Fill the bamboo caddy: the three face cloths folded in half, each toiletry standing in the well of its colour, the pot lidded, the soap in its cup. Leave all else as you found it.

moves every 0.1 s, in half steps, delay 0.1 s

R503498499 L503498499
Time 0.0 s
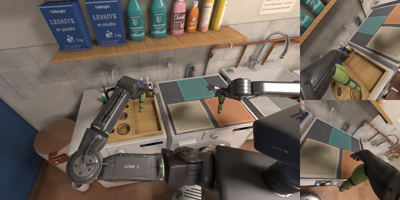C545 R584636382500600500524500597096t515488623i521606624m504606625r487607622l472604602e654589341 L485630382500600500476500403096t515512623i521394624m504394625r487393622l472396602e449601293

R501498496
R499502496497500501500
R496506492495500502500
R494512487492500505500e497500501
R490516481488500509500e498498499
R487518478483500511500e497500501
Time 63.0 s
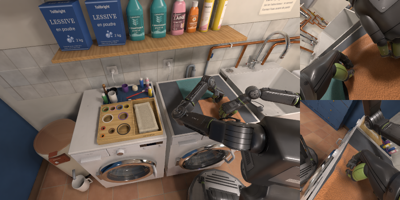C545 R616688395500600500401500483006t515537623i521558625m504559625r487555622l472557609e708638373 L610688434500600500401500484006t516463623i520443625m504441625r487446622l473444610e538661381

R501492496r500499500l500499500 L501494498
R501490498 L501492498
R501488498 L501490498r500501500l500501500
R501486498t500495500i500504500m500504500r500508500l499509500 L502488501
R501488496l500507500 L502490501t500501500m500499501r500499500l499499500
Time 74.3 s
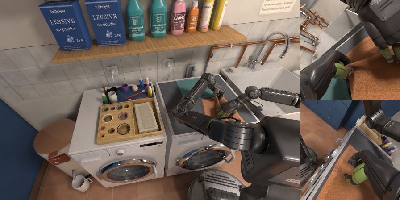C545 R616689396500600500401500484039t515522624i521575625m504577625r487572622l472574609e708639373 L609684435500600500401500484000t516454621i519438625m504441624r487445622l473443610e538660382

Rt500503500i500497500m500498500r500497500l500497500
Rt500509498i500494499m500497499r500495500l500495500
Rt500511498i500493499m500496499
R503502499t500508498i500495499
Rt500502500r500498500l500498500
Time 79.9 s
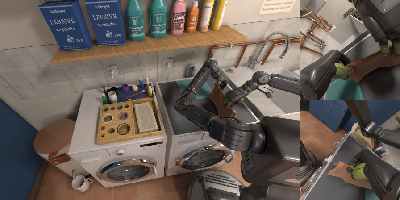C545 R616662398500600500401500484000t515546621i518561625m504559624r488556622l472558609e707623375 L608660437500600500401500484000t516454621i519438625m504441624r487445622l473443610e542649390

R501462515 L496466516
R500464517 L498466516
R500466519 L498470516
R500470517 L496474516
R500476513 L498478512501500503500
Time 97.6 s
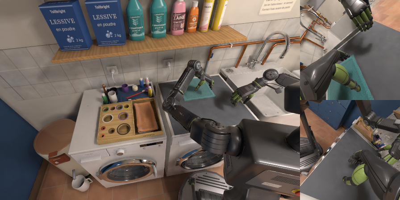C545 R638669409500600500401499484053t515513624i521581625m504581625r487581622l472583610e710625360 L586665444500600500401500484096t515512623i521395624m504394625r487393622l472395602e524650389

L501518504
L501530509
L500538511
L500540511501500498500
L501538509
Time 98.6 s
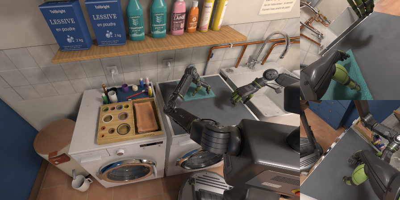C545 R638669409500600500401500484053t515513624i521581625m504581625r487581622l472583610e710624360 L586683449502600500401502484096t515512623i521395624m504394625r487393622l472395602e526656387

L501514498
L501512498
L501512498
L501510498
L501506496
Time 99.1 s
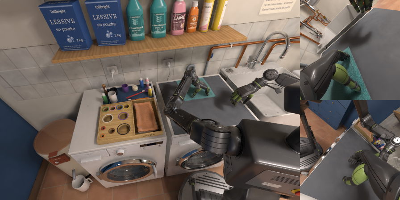C545 R638669409500600500401500484053t515513624i521581625m504581625r487581622l472583610e710624360 L586687449502600500401502484096t515512623i521395624m504394625r487393622l472395602e526658386

L501502496
L501500498
Li500499500m501500500
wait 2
Lt501501500
L501500496
L503500492
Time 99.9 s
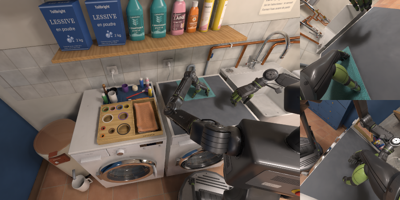C545 R638669409500600500401500484053t515513624i521581625m504581625r487581622l472583610e710625360 L586688449502600500401502484096t515512623i521394624m504394625r487393622l472395602e526658386

L502500488
L502500482500500500500t501500500
L504500476
L504500472
L505500468
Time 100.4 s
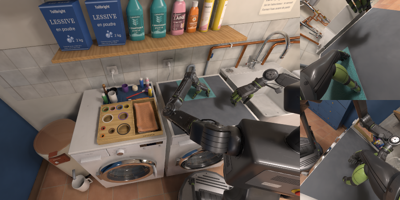C545 R638669409500600500401500484053t515513624i521581625m504581625r487581622l472583610e710625360 L586688446502600501401502484096t515513623i521394624m503393625r487393622l472395602e523660384

L507500464t501499500
L507500462m502501500
L507498462
L507498462t501500500
L507498462m502501501
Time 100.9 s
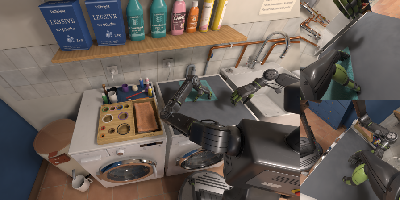C545 R638669409500600500401500484053t515513624i521581625m504581625r487581622l472583610e710625360 L588688437502600501401502484096t516512623i521394624m504394625r487393622l472395602e519662380

L507500462
L507500462t499500500
L505500463
L505498463
L507500462498500499500m502501500
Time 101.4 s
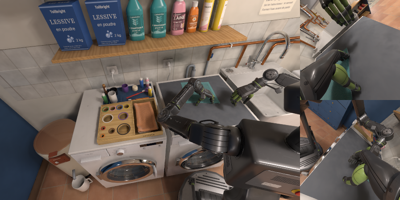C545 R638669409500600500401500484053t515513624i521581625m504581625r487581622l472583610e710625360 L589688428502600501401502484096t516512623i521394624m504393625r487393622l472395602e515663376

L507500462
L507498464
L507498464
L507498464
L506498466m501500500
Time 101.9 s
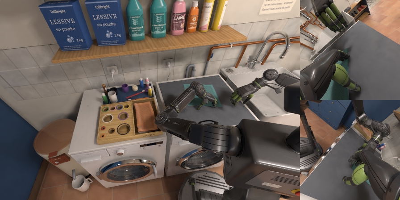C545 R638669409500600500401500484053t515513624i521581625m504581625r487581622l472583610e709625360 L591688418502600500401502483096t515512623i521394624m505394625r487393622l472395602e511664372

L506498466
L506498466m499500500
L508496467
L508496465
L507498464
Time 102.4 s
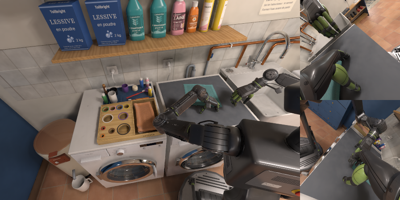C545 R638669409500600500401500484053t515513624i521581625m504581625r487581622l472583610e709625360 L592688410502600500401502484096t515512623i521394624m505394625r487393622l472395602e509665370

L506498466
L506498466
L506498466
L507498469
L506498472
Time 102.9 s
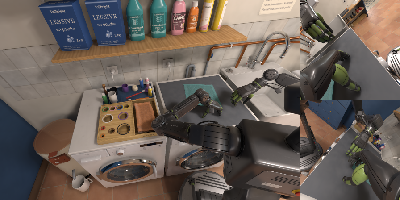C545 R638669409500600500401500484053t515513624i521581625m504581625r487581622l472583610e709625360 L594688400502600500401502484096t515512623i521394624m505394625r487393622l472395602e507666367

L504498478
L502498484
L502498488
hold
L501498496
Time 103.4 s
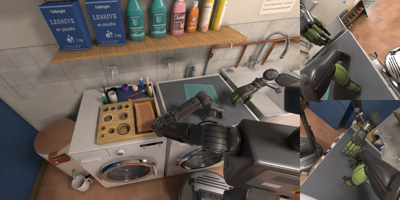C545 R638669409500600500401500484053t515513624i521581625m504581625r487581622l472583610e709625360 L594688395501600500401501484096t515512623i521394624m505394625r487393622l472395602e506666366

L501498496
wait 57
L499492497t500499501i500502501m499502500r500502500l500501501
R501498498 L498484499
R498498499 L496476499m500501500
R497498501500502500500 L494468500t500497501r500502500l500502501
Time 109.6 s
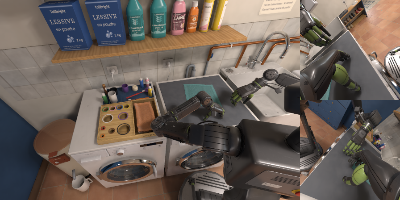C545 R638669410500600500401500484053t515513624i521581625m504581625r487581622l472583610e709625360 L594686395501600500401501484096t515511623i521396625m504396625r487395622l472397603e506665366

R492498504 L489464502i500501501m500502500
R490498505 L482462502501500503500t500496501i500503501m500504500r500503500l500502501
R487498506503502499500 L480466503t499493502i500502501m500501500
R484498509503504499500 L475472506499500502500t499496500i500503500m500504500r500503500
R476500513502504501500 L466476513t500494501i500503501m500501500r500503500l500503502
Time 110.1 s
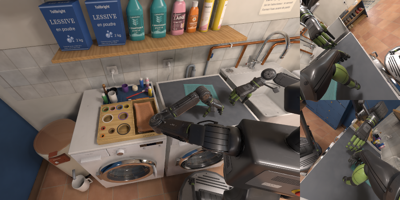C545 R635669411500600500401500486053t515513624i521581625m504581625r487581622l472583610e707624362 L590677396500600500401500484092t515505625i521399626m504398625r487399622l472399604e503659368

R469502516502506501500 L454478522t500486502i500507501m500504500r500504500l500504502
R460502522502506501500 L443480528t500499499i500498498m500505500r500504500l500501500
R453504525504506501500 L434482536t500501499i500503499r500504500l501502501
R447506530504506499500e451496525 L428484542t500505498i500499498m500505500r500504500l500502501
R442506530504506499500e444494527 L424484545t500499499i500503499m500505500r500504500l501506503
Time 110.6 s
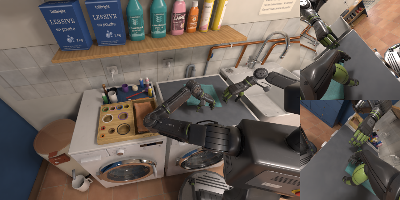C545 R624671418500600502400500491053t515513624i521581625m504581625r487581622l472583610e696625368 L574672405500600500401500484080t515500625i521405626m504404625r487404622l472402605e494651362

R440506531504506501500e441502523 L424486547t500497500i500504500m500505500r500504500l500502501
R442510530504506501500e439508521 L424488545t500493501m500502500r500505500l500505502
R445510529504506501500e441504517 L429490543t501481500i500510501m500505500
R448512526504506499500 L437492539t500497500i500504500m500505500r500504500
R453508524506506500500 L450492533499500502500t500500499i500503500m500505500r500504500l500504501
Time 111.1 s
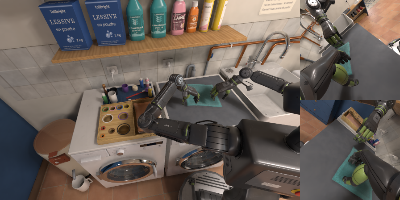C545 R608674428500600505400500497053t515513624i521581625m504581625r487581622l472583610e680625374 L554669418501600500401501484061t516488625i521413626m504411625r487411622l472409608e490646360

R459510519504506501500 L461494526t499500500i500501500m500502500r500504500l500504501
R465514515504504501500 L472496520t500490499i500505500m500503500
R470516513504504501500 L476498513t500498500i500501500m500501500r500503500l500503500
R473518509 L481498510t501491499i500506500m500505500
R476520508502502501500 L484498509t500504500i500499500m499500500r500502500l500502500
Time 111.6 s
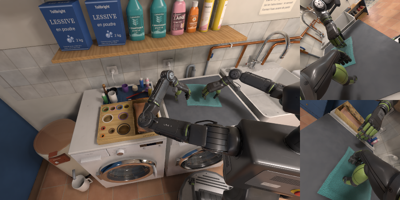C545 R598678434500600507400500502053t515513624i521581625m504581625r487581622l472583610e669628375 L544668425500600500401500484054t515485624i521417626m504416625r487416622l472414610e491645361

R480520508503502499500 L489498507i500501500m500502500
R485518505503504499500 L494498504i500500499m500501500r500501500l500501500
R491512501 L497498501
R496508499 L500498500i500501500
hold
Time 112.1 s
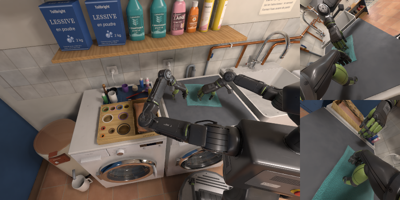C545 R593683436501600509400501504053t515513624i521581625m504581625r487581622l472583610e663631375 L541668427500600500401500484054t515488624i521419625m504418625r487417622l472416609e491645362

hold
L501496498
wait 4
L504496495
hold
hold
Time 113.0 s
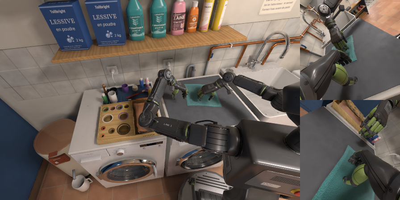C545 R593684436501600509400500504053t515513624i521581625m504581625r487581622l472583610e663631375 L541668427500600500401500484054t515488624i521419626m504418625r487418622l472416609e491645362

L501498498
hold
R501500498
R501502498
R501504496
R501508496
R501510496
